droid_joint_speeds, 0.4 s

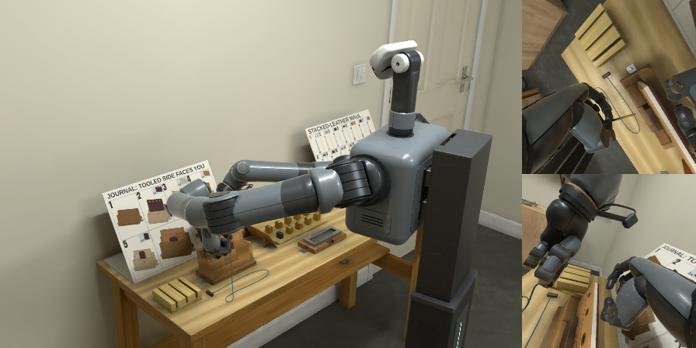R joints 46 17 -40 70 79 -51 -26, 629 87 137, -12 39 -91, 49 82 28, 5, tips 17 31 107, 25 61 109, 6 44 75, -13 40 67. L joints 61 53 -76 74 -76 81 -66, 516 111 130, -28 -75 -60, 16 -65 74, 0, tips 17 -39 107, 24 -51 109, 6 -45 63, -14 -42 57. Torso joints 720. Base. Camera -459 1385 1058, 51 -76 -39, -83 -56 1

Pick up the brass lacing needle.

[0.00, -0.02, -0.01, -0.02, 0.00, 0.01, -0.01, 0.95, 0.000, 0.000, 0.000, 0.000, 0.000, 0.000, 0.000, 0.000, 0.000, 0.000, 0.000, 0.000, 0.01, -0.12, 0.03, -0.30, 0.14, 0.11, 0.02, 1.00, 0.000, -0.005, 0.000, 0.000, 0.000, 0.000, 0.000, 0.001, 0.003, 0.000, 0.000, 0.000, 0.000, 0.000, 0.000, 0.000]
